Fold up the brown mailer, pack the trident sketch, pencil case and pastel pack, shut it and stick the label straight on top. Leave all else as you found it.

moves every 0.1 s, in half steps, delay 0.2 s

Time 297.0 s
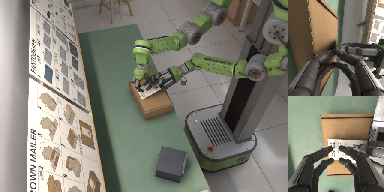C550 R496759480500600501592500539013t518486646i518514647m482514646r482486646e557705526 L514758487413531462472405488000t518505646i518494646m482495645r482506646e630713472

R503530503
R503520500
R504516501r500499501
Rt500498501r500498501
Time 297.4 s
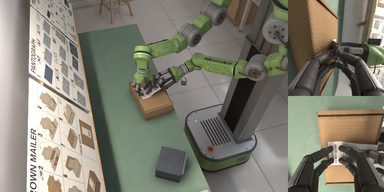C550 R496762480499600500592501539012t518487646i518515646m482514646r482487646e557707527 L514758487413531462472405488000t518505646i518494646m482495645r482506646e630713472

hold
Rm500500501
Rt500497502r500497502 Lt500493496i500510495m500508496r500492496
Lt500499500i500501500m500501500r500499500
Rt500496502i500499501r500496502 Lt500501500i500499500m500499500r500501500
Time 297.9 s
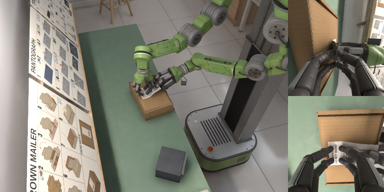C550 R496762480499600500592501539012t518487646i518515646m482515646r482487646e557707527 L514758487413531462472405488000t518505646i518494646m482494646r482506646e630713472

Lt500502500i500498500m500499500r500502500
Ri500499500r500495502 Lt500502499i500498499m500498499r500502499
Rt500495502 Lt500503500i500497500m500498500r500502500
Rr500495502 Lt500509500i500491500m500491500r500508500
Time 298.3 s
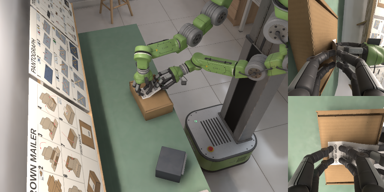C550 R496762480499600500592501539012t518487646i518515647m482514647r482487646e557707527 L514757488413531462472405488000t518507646i518491646m482492646r482508646e630713472

Lt500513501i500485500m500488501r500512501
Rt501494502m500501501r500494502 Lt500510500i500484500
Li500488500m500490501
Rr500494502 Li500491500m500491501
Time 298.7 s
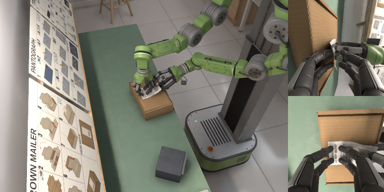C550 R496762480499600500592501539012t519487646i518514647m482514647r482487646e557707527 L514757488412530463472405488024t518519647i518480646m482485646r482519647e630713472

Rt500494502r500494502 Li500492501m500491501
hold
Rm500502500 Lm500492501
Rt499493502i500501500 Lm500492501
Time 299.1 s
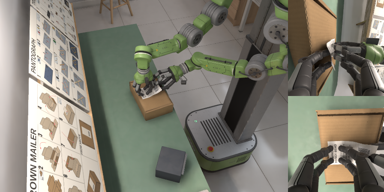C550 R496762480499600500592501539012t519486646i518514647m482514647r482486646e557707527 L514756488412530463472405488028t518521646i518477646m482481646r482521647e630712472

Rr500494502 Li500494502m500492501
Rm500502501 Lm500491501
Rr500493503 L513508503
L529506509i500496501
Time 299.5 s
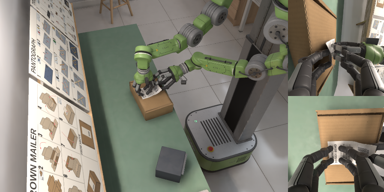C550 R496762480499600500592501538013t519486646i518514646m482514646r482486646e557707527 L514756488412530463472405488029t518521646i518476647m482480646r482521647e630712472

Rm500502501 L542504515m500492501
L548502517i500498500
L550502519500500497500i500503500
Rt500493503 L554506520502500494500i500505499m500502500
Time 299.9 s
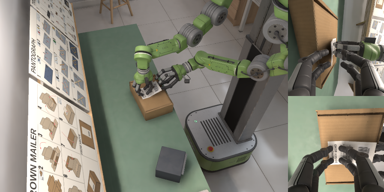C550 R496762480499600500592501538013t518485646i518515646m482514647r482486646e557707527 L522756491412531463472405488032t518521646i518473647m482473647r482521647e633712469

L548526515503500490500i500505499m500505500e516502485
Re500504500 L533548504505500488500m500506499e509512489
Rr500493503 L518564494505500488500
Rr500493503 L511570491505500488500i500501500m500502500
